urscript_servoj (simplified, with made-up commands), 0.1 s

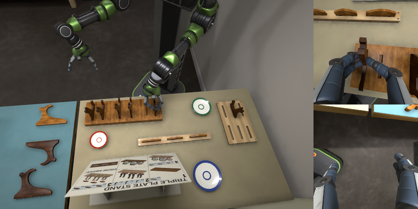R joints 16 2 89 25 -108 30, 486 -283 939, 33 -1 -94, 64 -73 23, 126, tips 0 -75 146, 12 74 147, -12 74 147. L joints -7 -13 99 12 -45 118, 477 215 927, 30 38 -88, 61 -78 -12, 2, tips 0 7 141, 12 -13 146, -12 -12 146. Torso joints 828. Base. Camera 836 407 1759, -41 -21 -89, -52 86 4
right: servoj([0.2871, 0.0340, 1.5573, 0.4317, -1.8781, 0.5196])
right: rq_move(0)
right: set_thumb([0.000, -0.075, 0.146])
right: set_index([0.012, 0.074, 0.147])
right: set_middle([-0.012, 0.074, 0.147])
left: servoj([-0.1166, -0.2322, 1.7202, 0.2024, -0.7889, 2.0509])
left: rq_move(250)
left: set_thumb([0.000, 0.007, 0.141])
left: set_index([0.012, -0.013, 0.146])
left: set_middle([-0.012, -0.012, 0.146])
set_torso([0.828])
set_base([0.000, 0.000, 0.0000])

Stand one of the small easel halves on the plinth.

right: servoj([0.2861, 0.0345, 1.5590, 0.4319, -1.8798, 0.5216])
left: servoj([-0.1102, -0.2312, 1.7095, 0.2160, -0.7887, 2.0374])
left: rq_move(255)
left: set_thumb([0.000, -0.017, 0.126])
left: set_index([0.012, 0.013, 0.133])
left: set_middle([-0.012, 0.013, 0.134])
